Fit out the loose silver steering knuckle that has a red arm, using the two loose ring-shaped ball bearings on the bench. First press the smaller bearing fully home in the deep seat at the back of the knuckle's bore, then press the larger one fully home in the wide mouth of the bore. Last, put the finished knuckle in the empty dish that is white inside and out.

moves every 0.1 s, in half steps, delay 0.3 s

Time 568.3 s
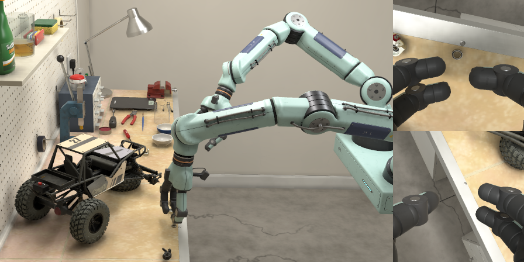C521 R511679695459579454412481544045t500465677i515532678m485533678e599592785 L490704606486599500530504405022t500523658i515477660m485480660e587620610

L500510503t500499500m500500501
L500510500i500502500
L501510502m500499500
L500510503
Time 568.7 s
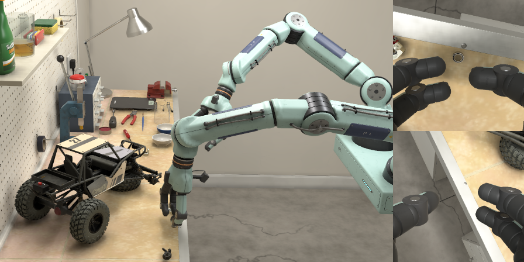C521 R511679695459579454412481544045t500465677i515532678m485533678e599592785 L490706606486599500530504405021t500522658i515478660m485480660e587621610

L500510503
L501512502
L500512500
L500512500
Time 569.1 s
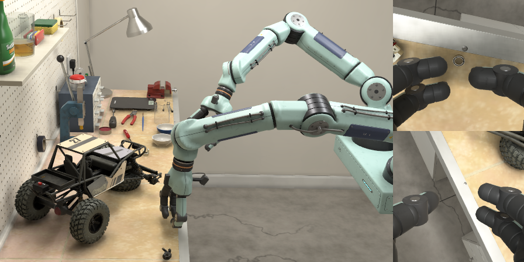C521 R511679695459579454412481544045t500465677i515532678m485533678e599592785 L490709607486599500530504405021t500522659i515479660m485479660e587622610

L500510500
L500510500
L500508500
L500508500
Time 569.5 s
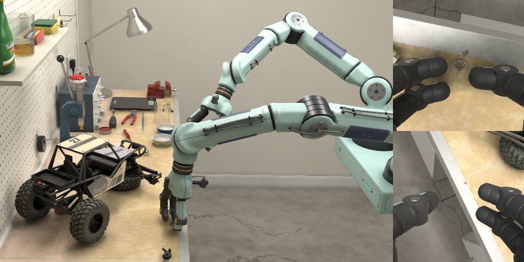C521 R511679695459579454412481544045t500465677i515532678m485533678e599592785 L490711607486599500530504405021t500522659i515479660m485479660e587624610

L500506500
L500500500
hold
hold
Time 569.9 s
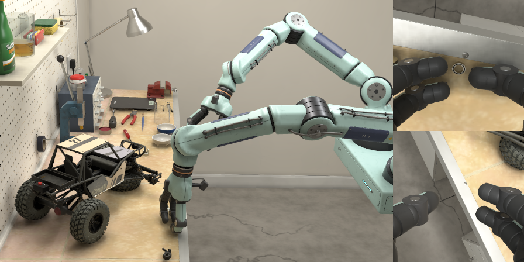C521 R511679695459579454412481544045t500465677i515532678m485533678e599592785 L490713607486599500530504405020t500522659i515480660m485479660e586624610

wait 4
L500498500
hold
L500498500
hold
hold
Lt500497500i500504500m500503500
Lt500495500i500505500m500505500
Li500505500
Lt500496500i500505500m500505500
Lt500497500i500505500m500505500
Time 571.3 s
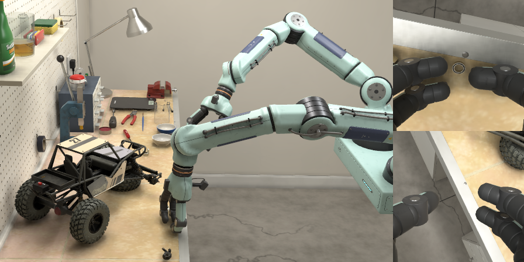C521 R511679695459579454412481544045t500465677i515532678m485533678e599592785 L490712607486599500530504405018t500521659i515481660m485481660e587624610

Lt500497500i500505500m500505500
Lt500496500i500505500m500505500
Lt500501499i500500499m500505500
Lt500501499m500505500
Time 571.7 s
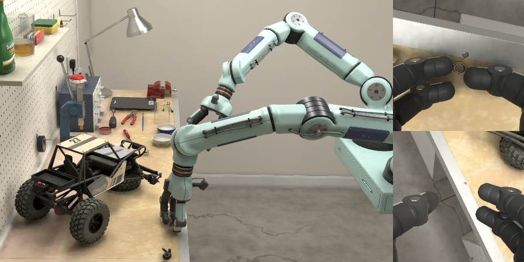C521 R511679695459579454412481544045t500465677i515532678m485533678e599592785 L490712607486599500530504405007t500516659i515487660m485487660e587624610

Lt500498498i500503498m500500499
hold
hold
hold
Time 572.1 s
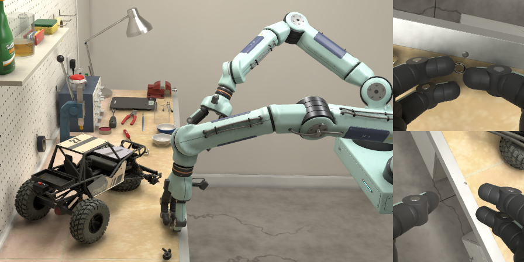C521 R511679695459579454412481544045t500465677i515532678m485533678e599592785 L490712607486599500530504405005t500517659i515487660m485492660e587624610

Lm500499501
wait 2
L500496500
L500492500
L500484500
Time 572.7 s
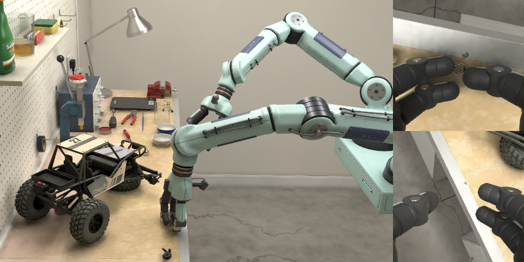C521 R511679695459579454412481544045t500465677i515532678m485533678e599592785 L490712607486599500530504405005t500516659i515487661m485490660e587624610

L501478502
L500466507
L498460517
L496458538
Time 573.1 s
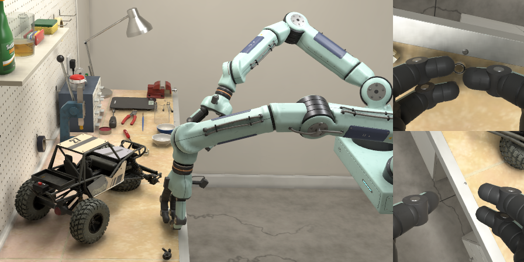C521 R511679695459579454412481544045t500465677i515532678m485533678e599592785 L490709607486599500530504405005t500516659i515487661m485490660e587622610

L493464558500502500500
L491482572
L491500572
L492510556
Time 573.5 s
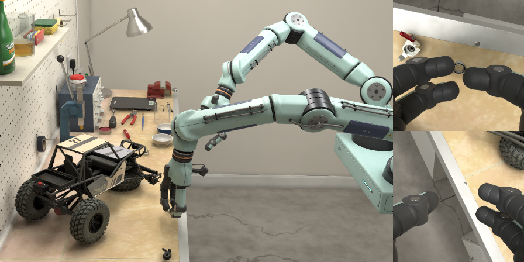C521 R511679695459579454412481544045t500465677i515532678m485533678e599592785 L489700616485599500529505404005t500516659i515487661m485490660e587618615

L495512536500502500500
L498508517
hold
hold
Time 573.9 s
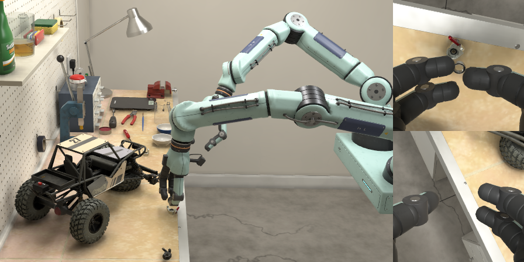C521 R511679695459579454412481544045t500465677i515532678m485533678e599592785 L487702627486599500528504404005t500516659i515487661m485490660e585620622

hold
L502506499
L502512499500498500500
L500518500
L500522500500498500500
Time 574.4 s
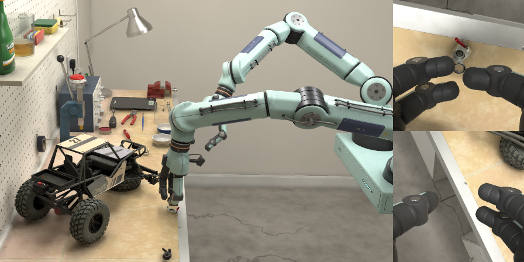C521 R511679695459579454412481544045t500465677i515532678m485533678e599592785 L487702627486599500528504404005t500516659i515487661m485490660e585621622

L500522500
L500518500
L500512500
L500508500
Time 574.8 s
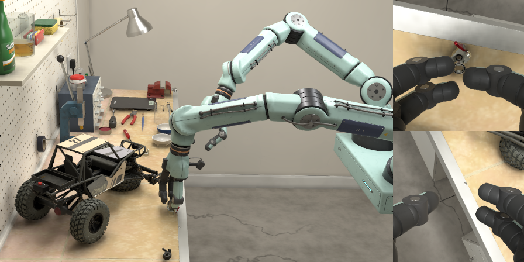C521 R511679695459579454412481544045t500465677i515532678m485533678e599592785 L487707627486599500530504405005t500516659i515487661m485490660e585623622

L500506500
hold
hold
hold
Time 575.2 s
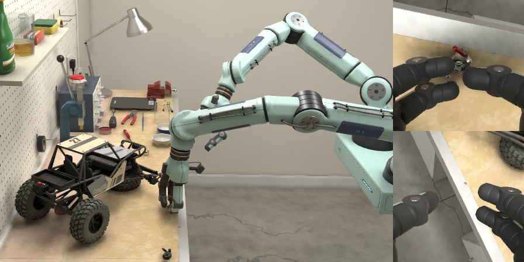C521 R511679695459579454412481544045t500465677i515532678m485533678e599592785 L487709627486599500530504405005t500516659i515487661m485490660e584624622

L500500500
L500502500
hold
L500502500
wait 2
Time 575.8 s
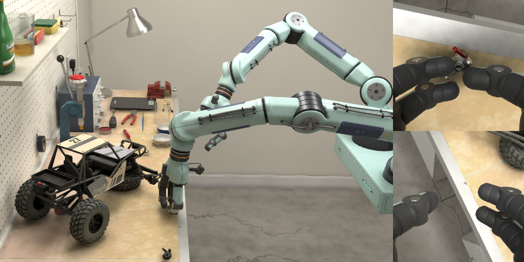C521 R511679695459579454412481544045t500465677i515532678m485533678e599592785 L487710627486599500530504405005t500516659i515487661m485490660e584624622

L501500502500498500500
L501500502498496501500
L501500502498500501500
L500500500502502499500
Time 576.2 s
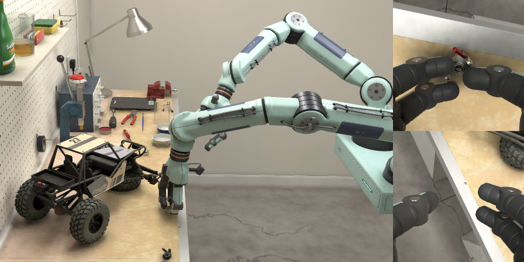C521 R511679695459579454412481544045t500465677i515532678m485533678e599592785 L487710627486599500530504405005t500516659i515487661m485490660e584624622

hold
hold
hold
Lt500499500
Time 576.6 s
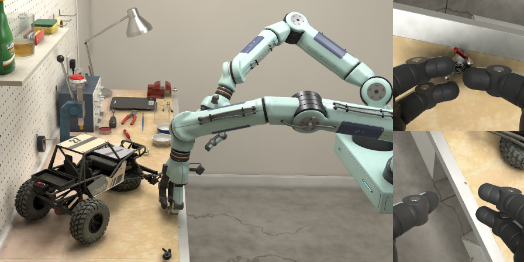C521 R511679695459579454412481544045t500465677i515532678m485533678e599592785 L487710627486599500530505405005t500516659i515487661m485490660e584624622

Li500501500
Lt500501500i500499500
Lm500499500
Lt500502500i500498500m500498500
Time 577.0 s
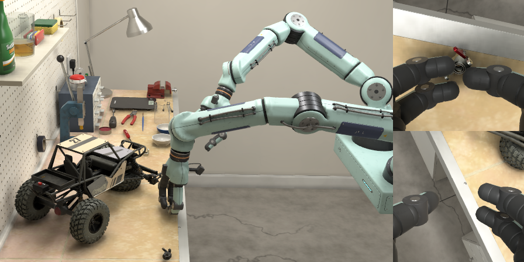C521 R511679695459579454412481544045t500465677i515532678m485533678e599592785 L487710627486599500530505405005t500516659i515487661m485490660e584624622

Lt500504500i500496500m500493500
Lt500503500
Lt500501499
hold
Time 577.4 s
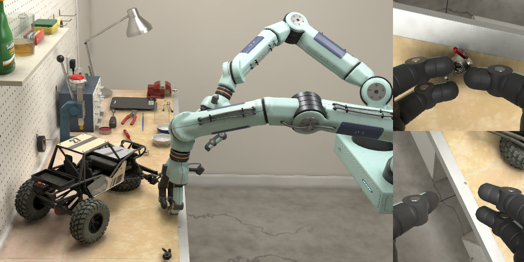C521 R511679695459579454412481544045t500465677i515532678m485533678e599592785 L487710627486599500530505405010t500518659i515485661m485488660e584624622

L500500500t500499500i500499499
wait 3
L500498500
L500494500
L500488500
L500482500t500502500i500499500m500498500
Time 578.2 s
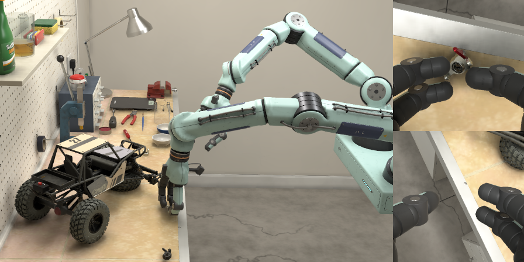C521 R511679695459579454412481544045t500465677i515532678m485533678e599592785 L487710627486599500530505405014t500519659i515482660m485483660e584625622

L503478500502494499500t500505500i500495500m500494500
L504478502502484499500t500509500i500492500m500491500
L507482502503472498500t500511500i500489500m500489500
L510486500505464494500t500512501i500488500m500489500
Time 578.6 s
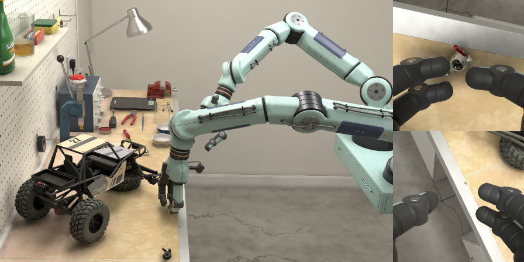C521 R511679695459579454412481544045t500465677i515532678m485533678e599592785 L487707627486599500531505405016t500520659i515482660m485482660e585623622

L512490499505460494500t500511503i500488503m500489503
L513492500505456494500t500511509i500489509m500489509
L511490502505456494500t500509512i500489514m500488514
L511490502505456494500t500511514i500493513m500492513
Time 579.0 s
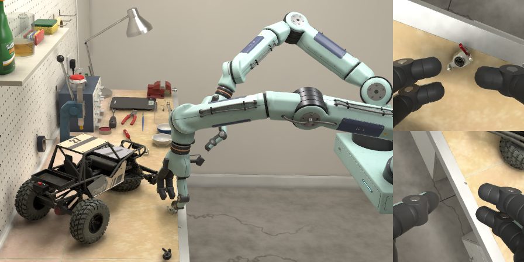C521 R511679695459579454412481544045t500465677i515532678m485533678e599592785 L489703627489599501554506416044t500534660i515468661m485468661e585622623

L511492502504456495500t500510510i500494508m500494508
L513490500502456493500t500507505i500494505m500494505
L514492502502456493500
L514498502502456493500m500497501
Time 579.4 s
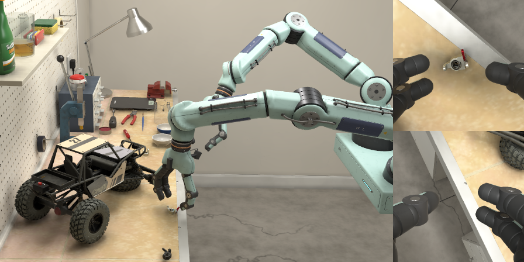C521 R511679695459579454412481544045t500465677i515532678m485533678e599592785 L491702627493600501576506436068t500546674i515456675m485456675e585621624

L514498499502456493500
L516498501502458493500
L514496502501458494500
L514496502500456493500
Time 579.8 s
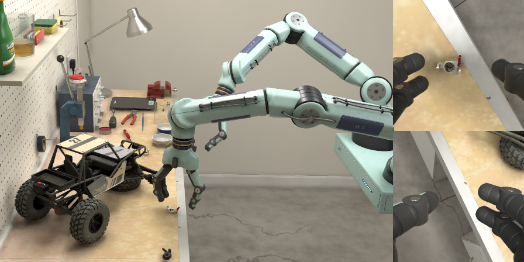C521 R511679695459579454412481544045t500465677i515532678m485533678e599592785 L494700628497600501593503465078t500551677i515451678m485451678e585621625

L516498501500456493500
L516498501500456493500
L516496501500456493500
L514498502498456494500
